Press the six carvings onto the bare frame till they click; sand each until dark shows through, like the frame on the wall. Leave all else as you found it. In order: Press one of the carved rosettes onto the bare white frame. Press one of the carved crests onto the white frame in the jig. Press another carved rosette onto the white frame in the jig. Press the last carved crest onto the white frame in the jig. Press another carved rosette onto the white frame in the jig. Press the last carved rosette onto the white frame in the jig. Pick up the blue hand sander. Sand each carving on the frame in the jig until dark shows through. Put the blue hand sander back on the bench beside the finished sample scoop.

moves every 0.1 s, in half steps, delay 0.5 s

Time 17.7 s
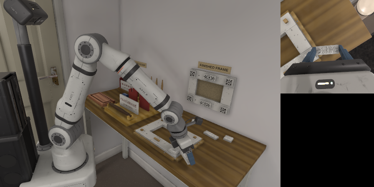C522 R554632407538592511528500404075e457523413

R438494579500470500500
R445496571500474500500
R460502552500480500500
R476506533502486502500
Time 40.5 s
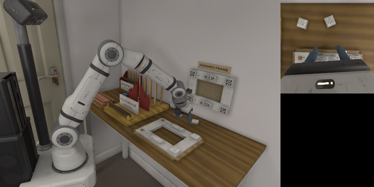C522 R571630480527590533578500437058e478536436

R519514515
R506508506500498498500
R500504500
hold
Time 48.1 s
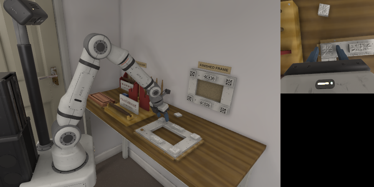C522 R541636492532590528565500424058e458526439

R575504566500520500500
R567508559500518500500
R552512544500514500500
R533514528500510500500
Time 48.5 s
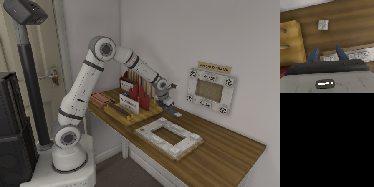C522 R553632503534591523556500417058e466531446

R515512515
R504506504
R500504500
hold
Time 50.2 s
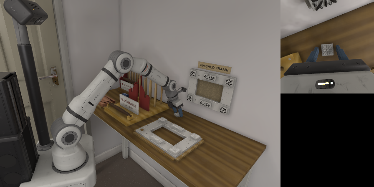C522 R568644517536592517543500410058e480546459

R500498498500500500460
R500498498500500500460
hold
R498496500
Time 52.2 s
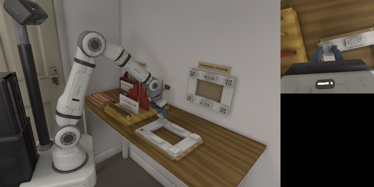C522 R533630486533591523558500419039e449521434

R448504454500494500500
R469508473498496502500
R487508489498498502500
R498506496
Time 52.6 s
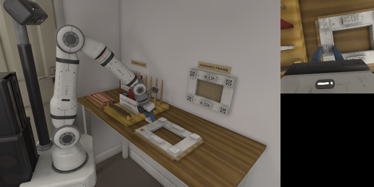C522 R516629470531591526564500423039e432517423

hold
hold
hold
R502508500
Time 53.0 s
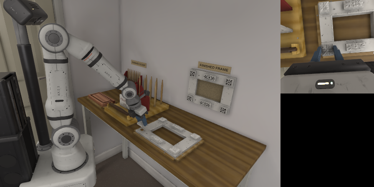C522 R508630463530592526567500425039e425517420

R502518500
R504530502
R502536502
R502532502
R500526500
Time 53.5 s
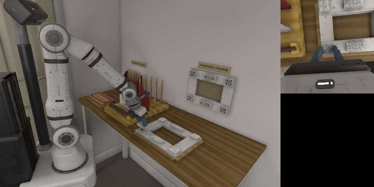C522 R508631463530592526567500425039e425517420

R500522500
R502524502
R502526502
R502528502
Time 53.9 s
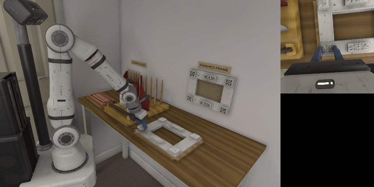C522 R509637463530592526567500425039e431517423

R504530502
R504502502500500500500
hold
hold
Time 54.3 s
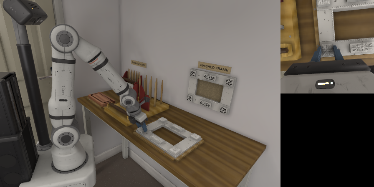C522 R509639463531591527567500425039e433517423

hold
hold
R502502502
R500500500
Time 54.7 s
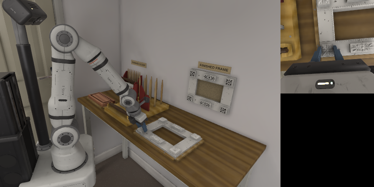C522 R509639463531591527567500425039e432517423

hold
R498498500500500502500
R498496500
R498494500
R498494500
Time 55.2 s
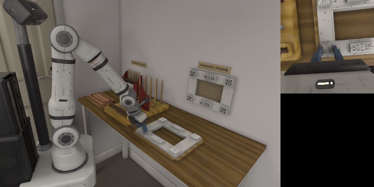C522 R509639463531591527567500425039e432517423

hold
R500496498
hold
hold
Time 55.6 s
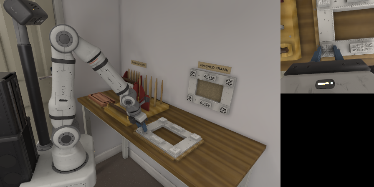C522 R509639463530591527567500425039e432517423

R500498500
hold
hold
R500502500
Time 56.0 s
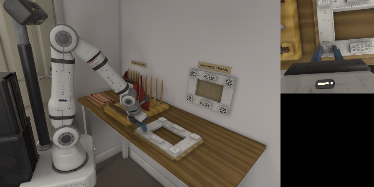C522 R508638463530592527567500425039e432517422

R502506502500500500513
R502506502
hold
hold
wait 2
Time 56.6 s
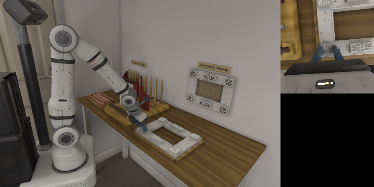C522 R509639463530591527567500425042e432517423

hold
R498494500
R498484502498500500521
R490466510
R483448523500500500500
R472430539
R462422552
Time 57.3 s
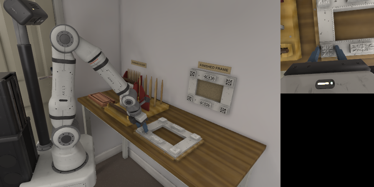C522 R509639463530592527567500425052e432517423

R455420562
R453422566
R454434574
R452450582502498500500
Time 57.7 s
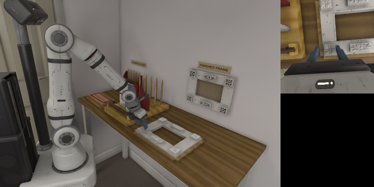C522 R506631466530592527567500425066e423517419

R451470595
R451486600
R451496604
R451498606
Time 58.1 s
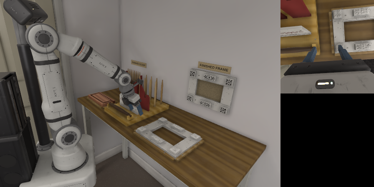C522 R497615479530592526567500425073e415517412

R449498609
R449498609
R449498607
R449498607500498500500
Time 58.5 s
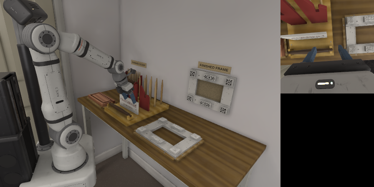C522 R487609498530591527567500426073e420517415

R451500606
R453500606
R465506604502498502500
R481516603
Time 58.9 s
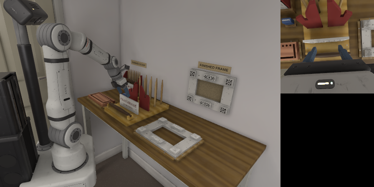C522 R476608520530591527567500426073e426517427

R501532602502498500500
R517544599
R529550599
R535550598
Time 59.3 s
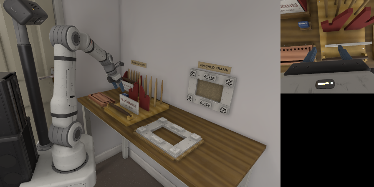C522 R466608542530591527567499426073e428520444

R533552595
R530550589
R525542569
R518534547
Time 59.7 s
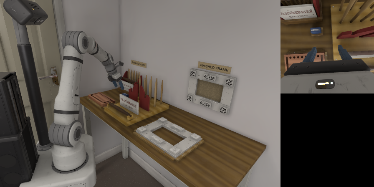C522 R466615562530591527568500427073e432528464

R511522523
R504512510
R502504502
hold
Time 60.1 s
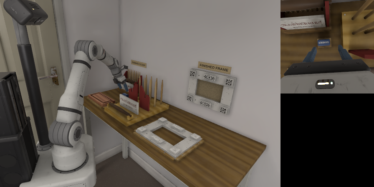C522 R472625581530591527568500427073e437540481

hold
R498506496
R496514494
R496526492502502500500
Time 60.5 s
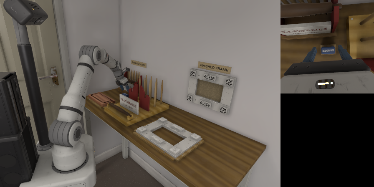C522 R474630586530591528568500427073e438543485

R496534492502504500500
R496536494
R498534498
R500526500
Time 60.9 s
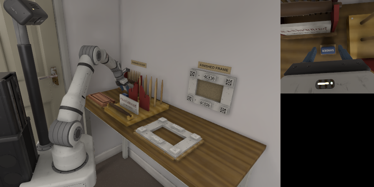C522 R474631585530591528568500427073e438543485

R500516500
R500506500
hold
R500500500500500500460
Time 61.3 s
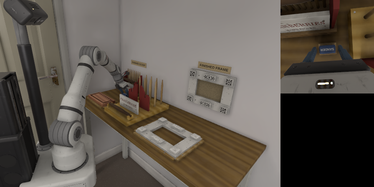C522 R473638584530591528567500426073e438544486

R500500500500500500460
R500500500500500500460
R500500500500500500460
R500500500500500500460
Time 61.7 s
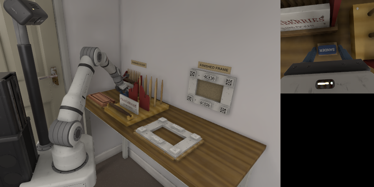C522 R473640585530591528567501426073e438545487

R500500500500500500490
R500498500500500500490
R500492498500500500490
R498482494
R493464482
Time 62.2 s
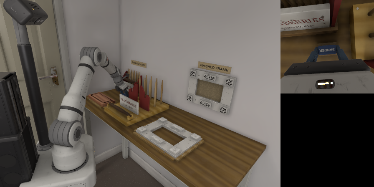C522 R473640585530591528567501426055e438545487

R488450469
R481436447
R475432431
R470428419
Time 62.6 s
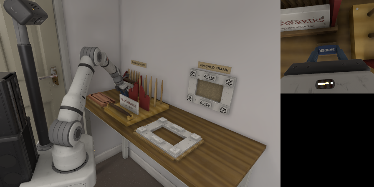C522 R473639584530591528567500426055e438544486

R470430417
R470430415
R472430415
R478434415
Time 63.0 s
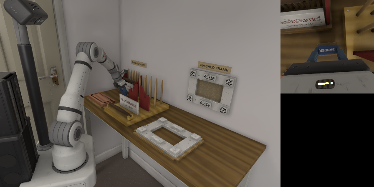C522 R470627574530591529567501426055e435535475

R492444414
R516460415
R538476414
R558488415
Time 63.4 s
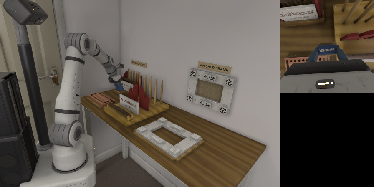C522 R464613557530591529567501426055e430524456

R570496417
R574500416
R574502414
R574500414
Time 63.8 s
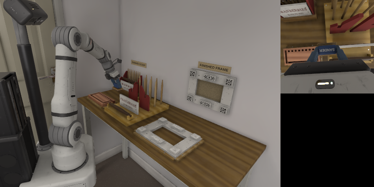C522 R466604540530591529567501426055e427519438

R576500414
R576500416
R576500416
R576504422
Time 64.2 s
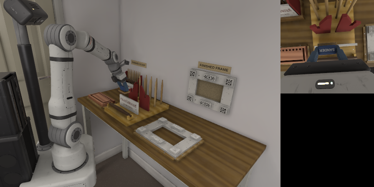C522 R481604522530591529567501426055e426517427

R577512432
R580528452
R583542472
R586558494
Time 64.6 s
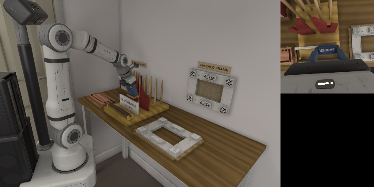C522 R497604505530591529567501426055e424517421

R586566504
R583568510
R575564510
R556552507
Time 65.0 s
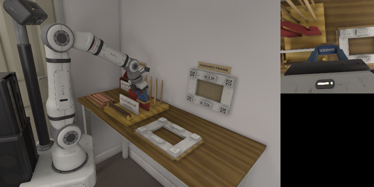C522 R513609495530591528567501426055e429517425

R536538506
R516522503
R506512502
hold
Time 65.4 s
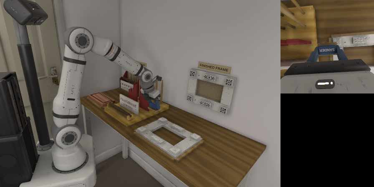C522 R530623496530591528567500426055e446521435

hold
hold
R500512500
R502526498
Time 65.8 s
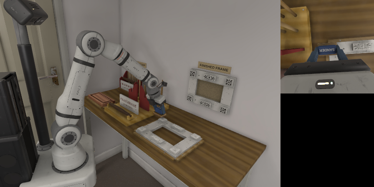C522 R535629497531591528567500426055e452523438

R519530479
R538522458
R551516439
R551516443
R515516483
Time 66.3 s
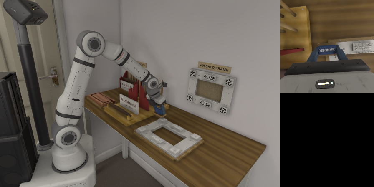C522 R535630497531591528567500426055e454524439

R473516529
R445516563
R445516563
R483516519
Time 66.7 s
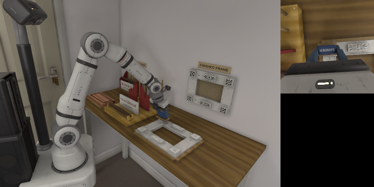C522 R542632489531591529567501426055e458525436

R525516471
R549514444
R553508437
R549498444
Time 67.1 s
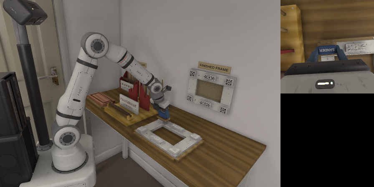C522 R538632494531591528567500426055e455524439

R547490446
R546494448
R542506450
R546516448
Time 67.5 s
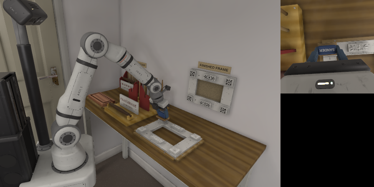C522 R542632489531591528567501426055e458525436

R549516446
R557516437
R555516439
R517516483
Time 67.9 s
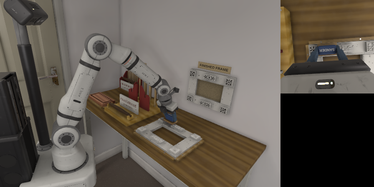C522 R551632478531591528567500426055e463526433

R468516536
R435516573
R437518571
R481516521
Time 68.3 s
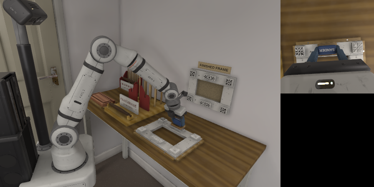C522 R562632467531591528567501426055e469529430

R527516469
R553514439
R555510437
R549498446
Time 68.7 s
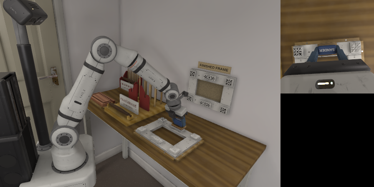C522 R556632473531591528567500426055e464527433

R548490448
R546494450
R542506450
R546516448
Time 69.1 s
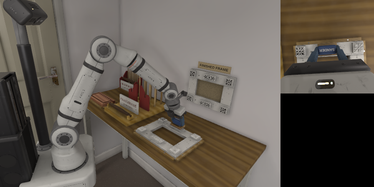C522 R561632468531591528567501426055e469529430

R550518448
R553518441
R551518443
R515518483
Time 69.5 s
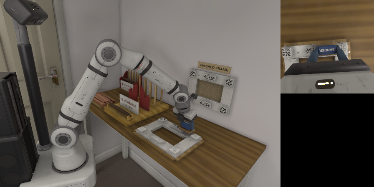C522 R571632457531591528567500426055e474532426

R472518533
R443518565
R443518565
R483518521
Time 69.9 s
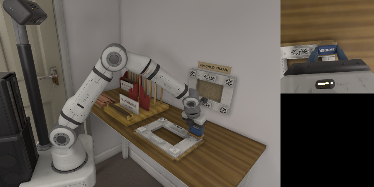C522 R581632446531591528567501426055e482536422

R525518475
R549514446
R549510444
R530504464
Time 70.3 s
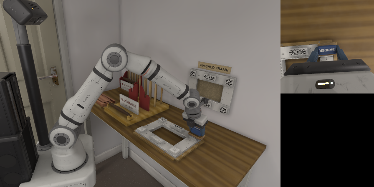C522 R576632451532591527567499426055e476533425

R509496482
R483488481
R464480470
R444482453
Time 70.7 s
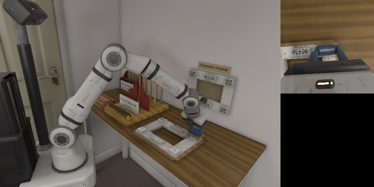C522 R580632446531591528567501426055e481536422

R429490441
R421496432
R419498430
R423500432
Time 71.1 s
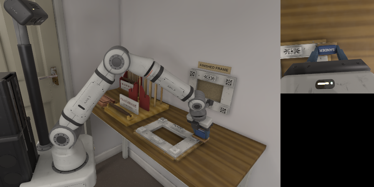C522 R581631441531591528567500426055e479534420

R429500437
R444504451
R460508468
R479508483
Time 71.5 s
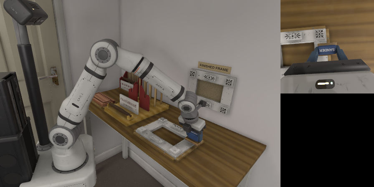C522 R566629428531591528567500426055e467527415

R492506492
hold
hold
hold
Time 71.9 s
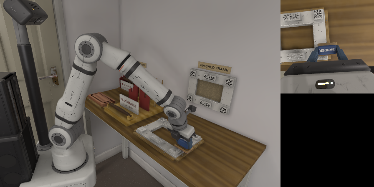C522 R553630417531591528567500426055e459524412

R498506500
R494514504
R479518523
R462516544
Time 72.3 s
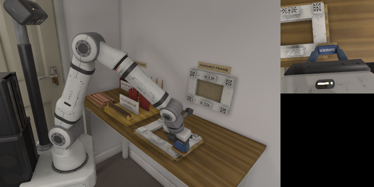C522 R552631415531591528567500426055e458524412

R449514561
R449516559
R483516519
R525514471
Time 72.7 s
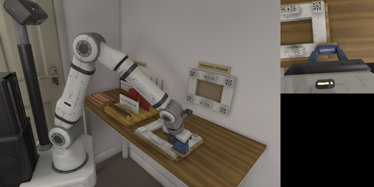C522 R550632416531591528567500426055e458523412

R555514439
R557514439
R515514483
R473514529
